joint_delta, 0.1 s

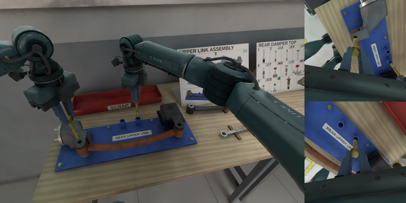R joints 86 5 -80 48 -100 95 -16, 594 -49 170, 0 0 -100, 85 -52 0, 16. L joints 89 38 -78 98 -89 102 116, 470 163 227, -1 1 -100, 83 -55 -1, 16. Torso joints 399. Base. Head -11 39. Camera 113 -17 538, 76 -15 -63, -20 -98 0

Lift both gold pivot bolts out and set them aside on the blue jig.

R493499497495497492495484 L500500500500500500500484 B500500500 E501500
